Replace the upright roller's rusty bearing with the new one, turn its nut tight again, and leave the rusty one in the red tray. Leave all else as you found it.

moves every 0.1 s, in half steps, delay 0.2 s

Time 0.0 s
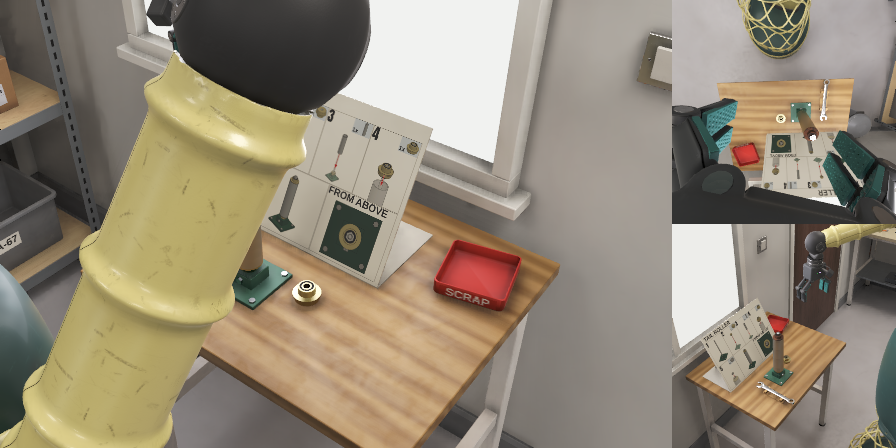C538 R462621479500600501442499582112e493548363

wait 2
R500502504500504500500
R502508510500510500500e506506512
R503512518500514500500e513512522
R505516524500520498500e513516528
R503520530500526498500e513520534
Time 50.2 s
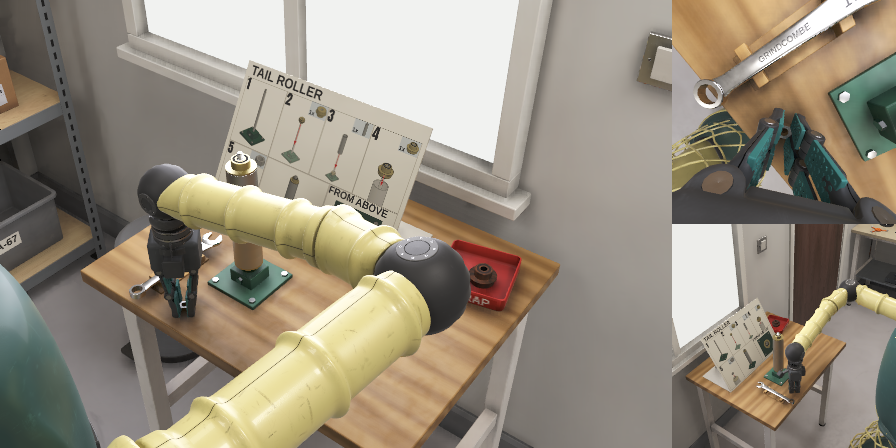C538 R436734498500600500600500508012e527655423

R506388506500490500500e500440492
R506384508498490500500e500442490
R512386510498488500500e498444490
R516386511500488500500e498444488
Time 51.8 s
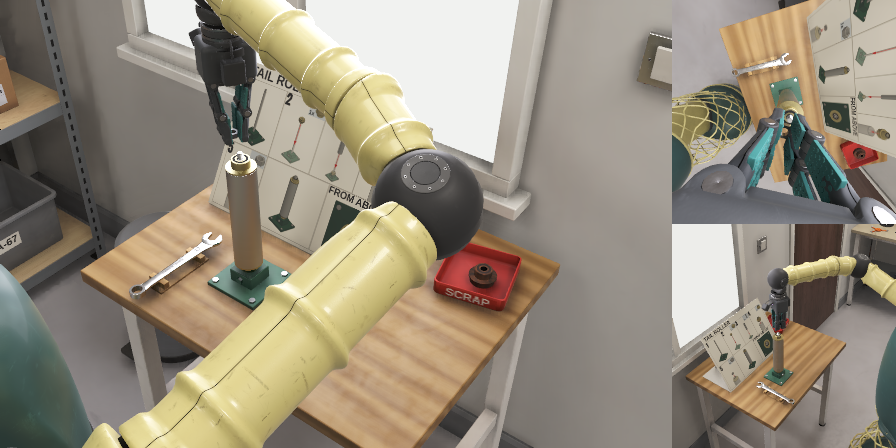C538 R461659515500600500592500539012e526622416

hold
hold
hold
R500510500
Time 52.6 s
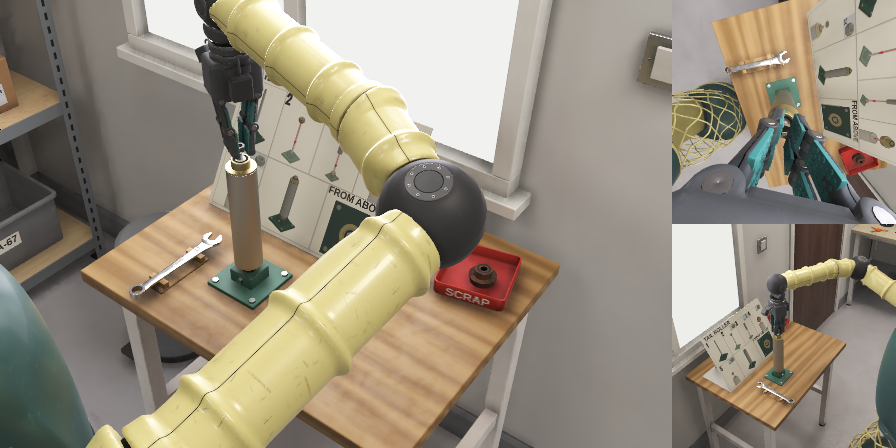C538 R462665516500600500591500541012e527624416

R498512500
hold
hold
R500502502500524500500
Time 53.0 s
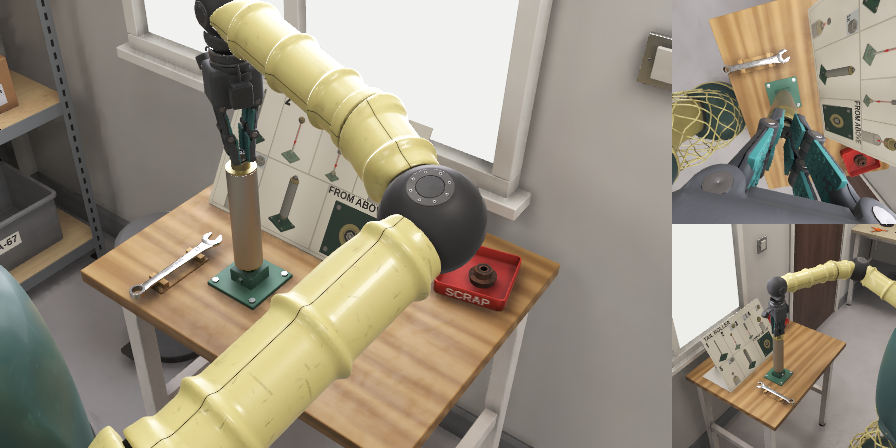C538 R462668516500600500591500541012e527626417

R500502500502550500500e500492498
R500502500502576500500
R500502500502594500500e498480494
R500502500502602500500
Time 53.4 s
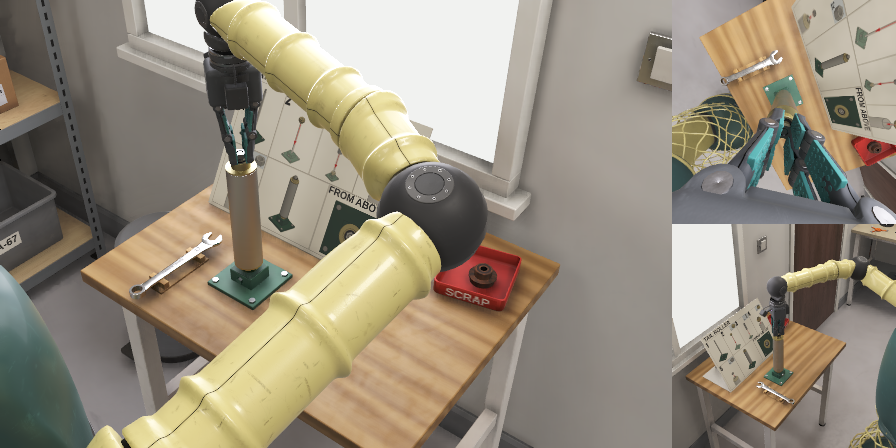C538 R462668516500600500599500516012e527625416

R500502500502604500500e494472494
R500500500502604498500e494474494
R500500502502604498500
R500500502502602498500e490464492
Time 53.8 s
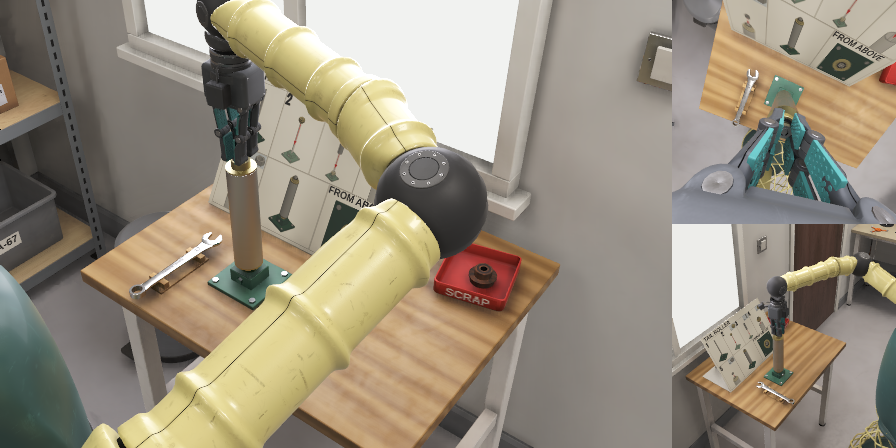C538 R462668516500600500581500442012e526620415

R500500502500602498500e490470494
R500500500500602498500
R500500500502604498500e484458493
R500500500500602498500e484464495
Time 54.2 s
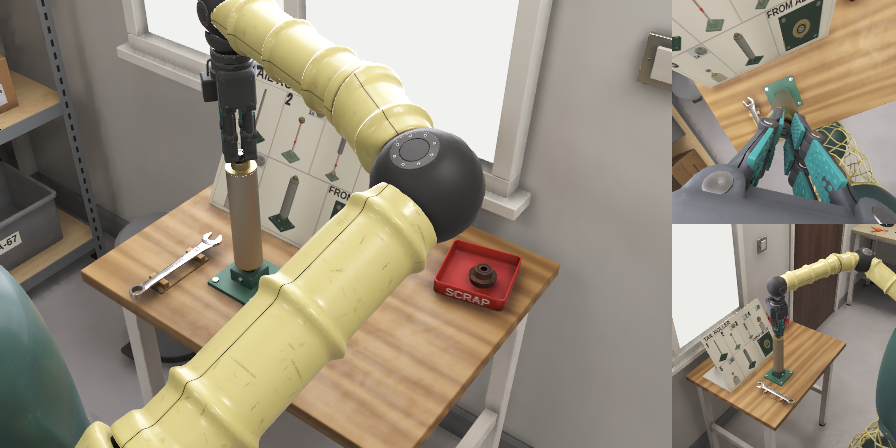C538 R462668516499600500516500401012e525613413

R500500500500604496500e480460495
R500500500500602496500
R500498500500602498500e476456493
R500498500500604498500e476458493
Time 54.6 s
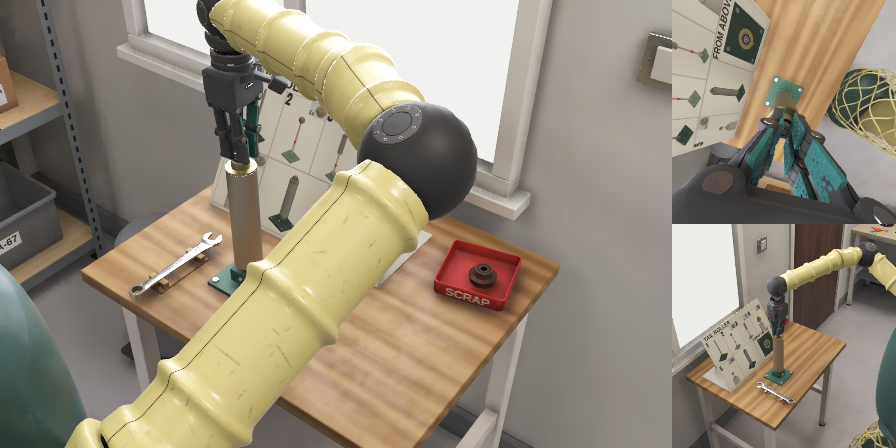C538 R462668516499600500440500420012e521605411

R500498500500606498500
R500498500500606498500e468450493
R500498500500608496500e466454493
R500496500500608496500
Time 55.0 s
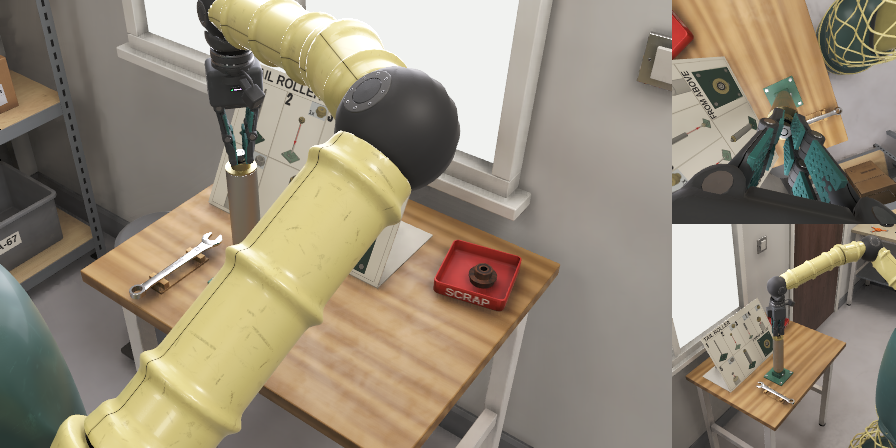C538 R462668516499600500401499488012e516595409

R500496500500608498500e456448494
R500496500500608498500
R500496500500610498500e448448494
R500496500500608496500
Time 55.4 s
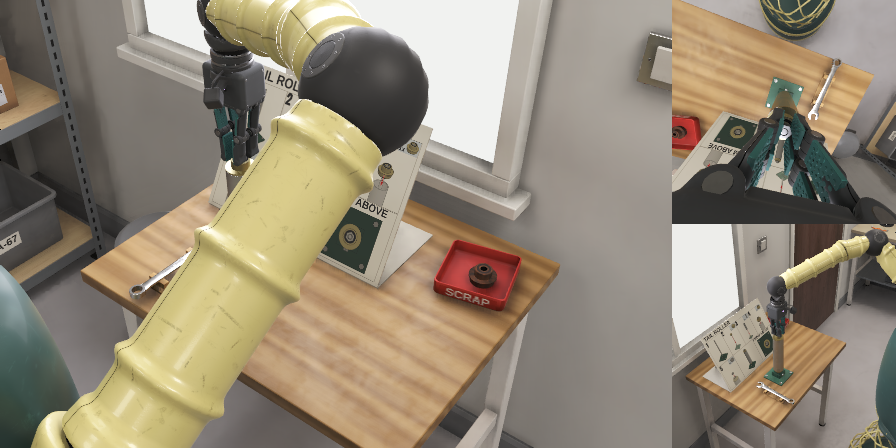C538 R462668516499600500424499565012e508584408

R500494500500608498500e440452496
R500494500500608498500
R500494500500608496500e432456499
R500494500500592498515
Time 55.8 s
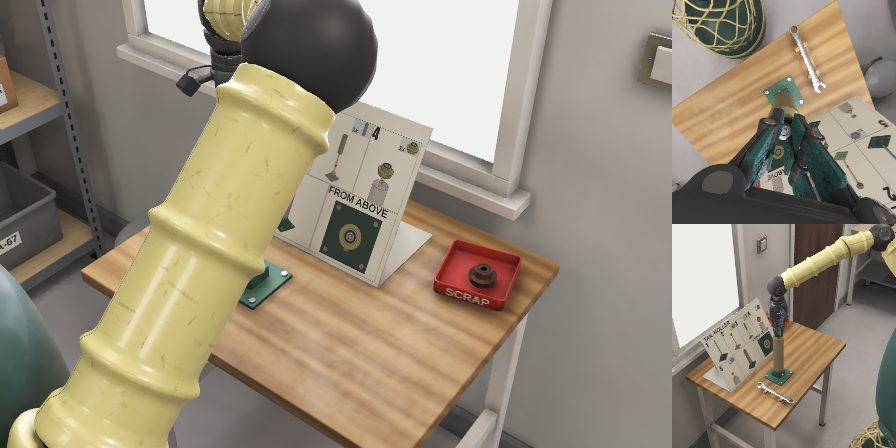C538 R462668516499600500497500600012e496574407

R500494500500548498500
R500496500
hold
hold
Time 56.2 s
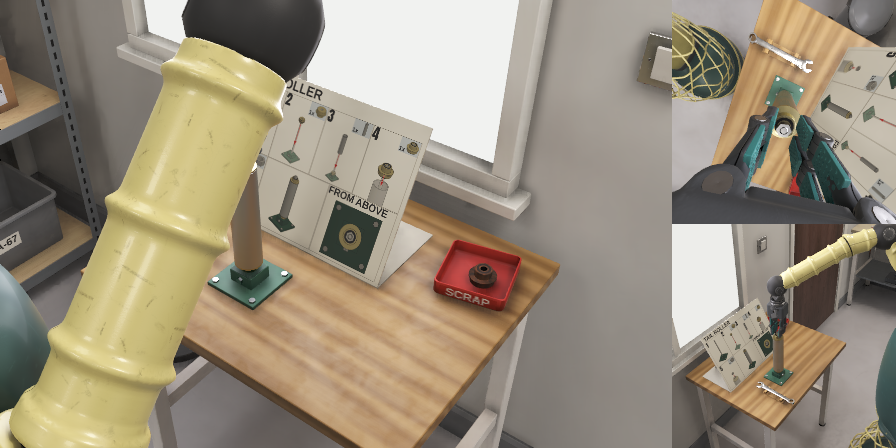C538 R462667516500600500548500587027e485566406

hold
R498500500500454500500
R500502500500408500500e562536502
R504502500498394500500
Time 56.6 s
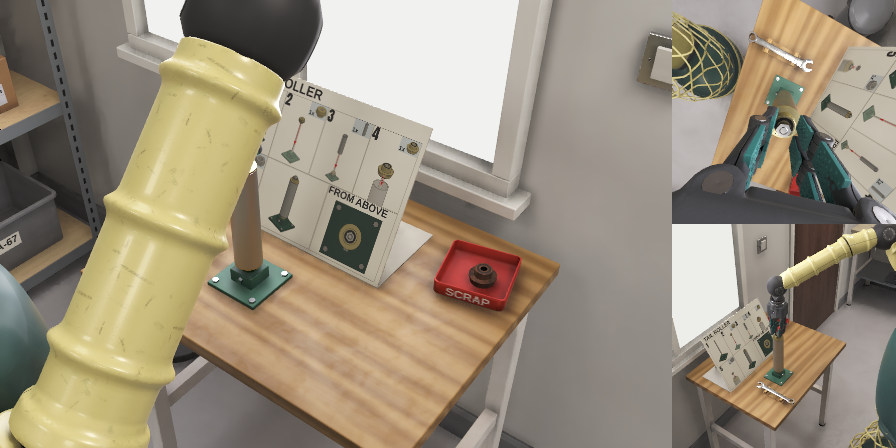C538 R462667516500600500544500590027e484566406

R502502500498394502500e564548504
R496500500500392502500
R500502500500394500500e554548504
R502500500500392500500
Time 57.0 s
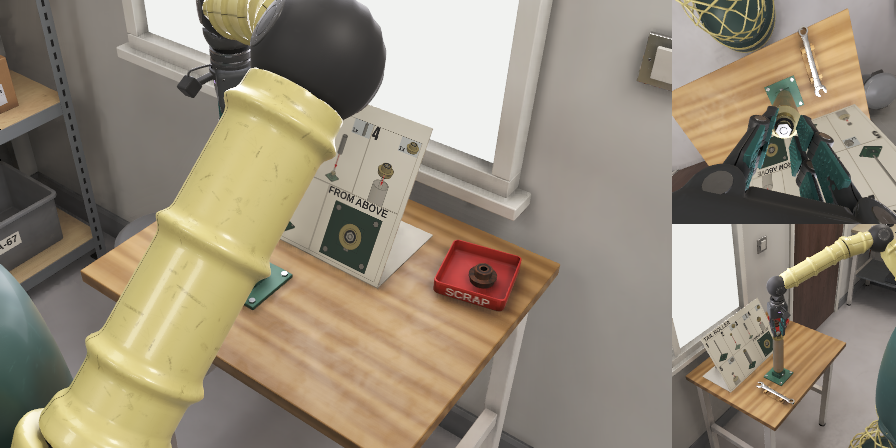C538 R462668516500600500465500594027e498575407

R500502500498392500500e546552508
R498500500498394500500
R498500500498394500500e538550509
R498500500500394500500
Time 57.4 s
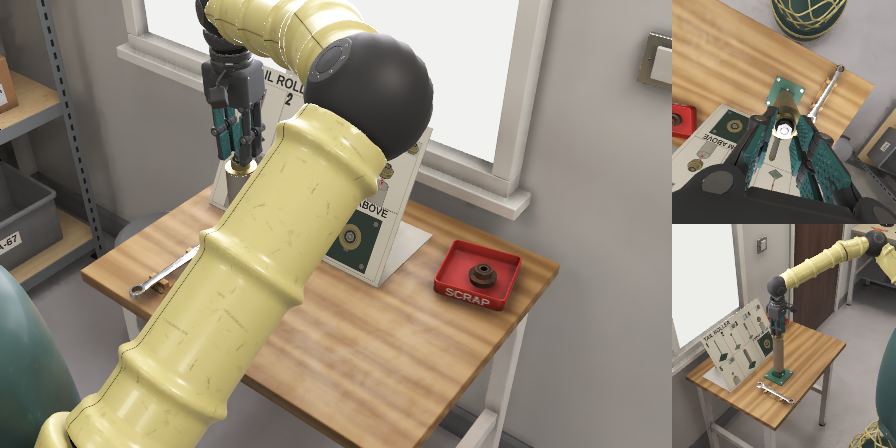C538 R462668516500600500407500537027e509586408

R500502500500394502500e532548509
R500500500498394500500e530550509
R500502500498394500500
R498502500500394500500e520542509
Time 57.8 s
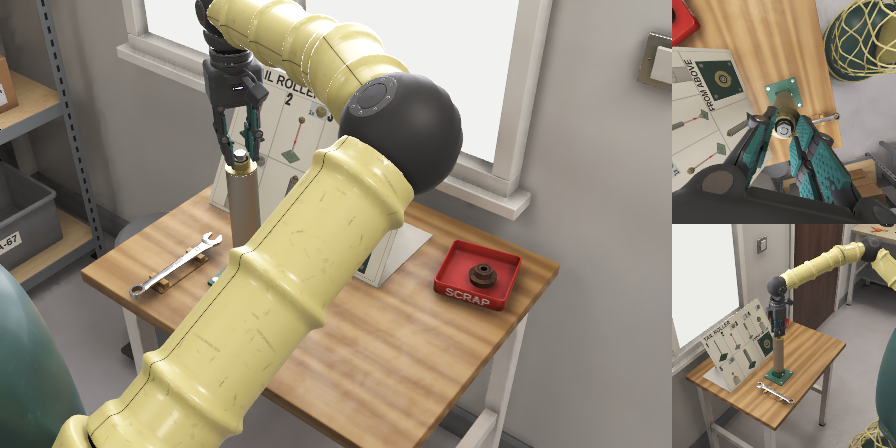C538 R462668516500600500409500457027e517596410

R498500500500398500500
R500500500498398500500e516540509
R500500500498398500500
R500502500500398500500e514540509
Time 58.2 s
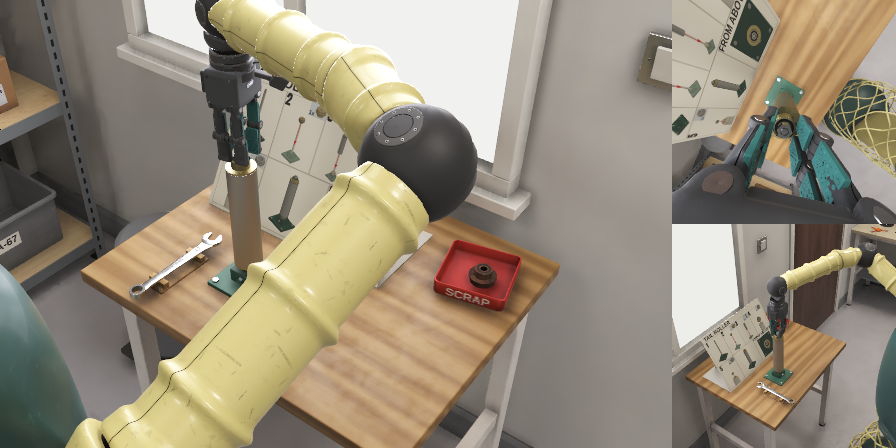C538 R462668516500600500468500405027e522605412

R498500498500400502500
R500500498498398502500e510536508
R500500500498398500500e508536510
R498502502500400500500e506532510
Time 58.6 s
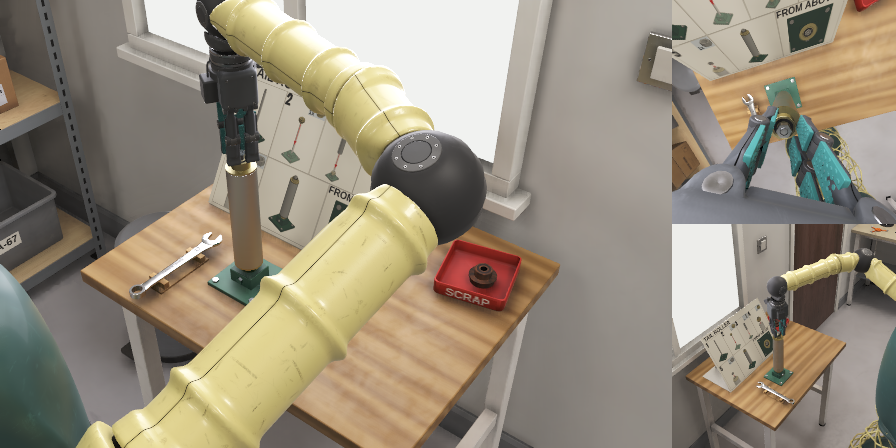C538 R463668516500600500545500411027e525614413

R498500502500398500500e506528508
R500500498500398500500e506530508
R500500500500398500500e504528508
R500502500498418500500
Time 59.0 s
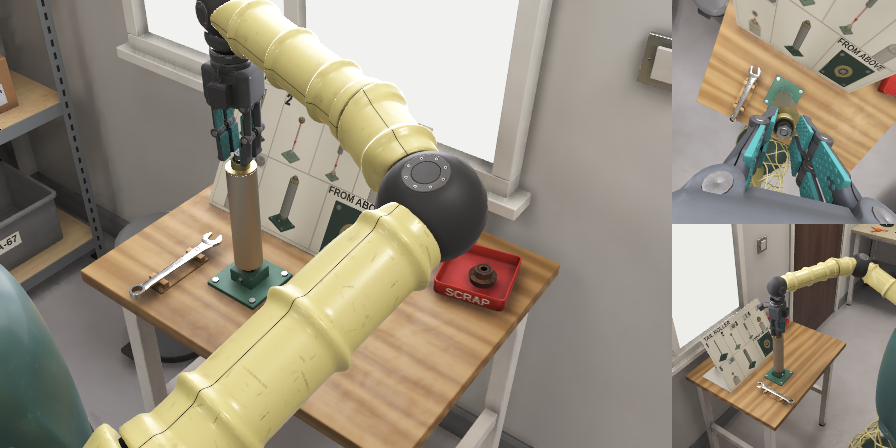C538 R462668516500600500595500468027e527621415

R498500500500458500500
hold
hold
R500500500500502500473
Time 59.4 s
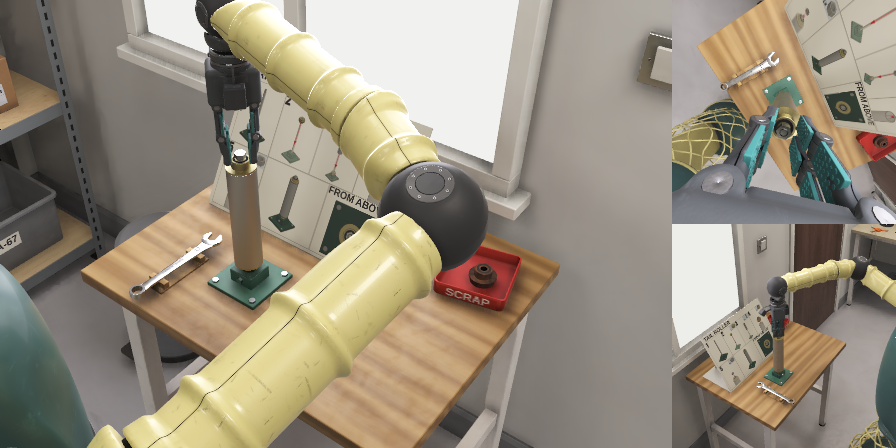C538 R462668516500600500599500516027e527625416

R500500500
hold
R500498500500500500500
hold
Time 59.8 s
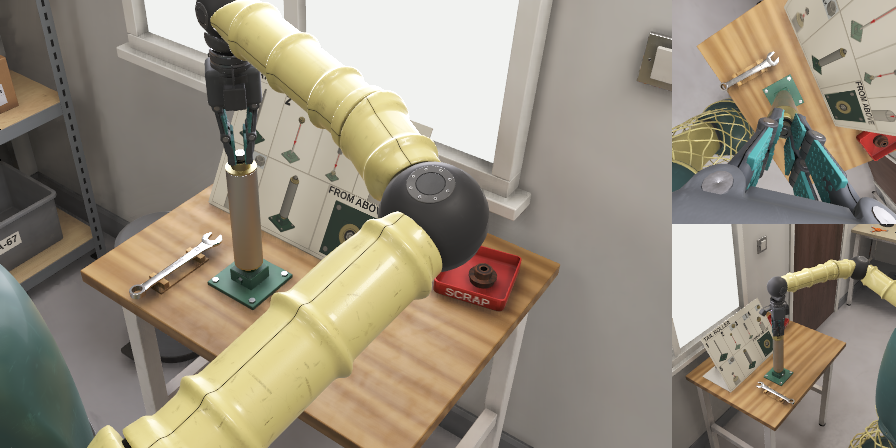C538 R462668516500600500599500515013e528625416

hold
R500498500500520500500e498500502
R500498502500560500500e496490500
R500498500500590500500e494474496
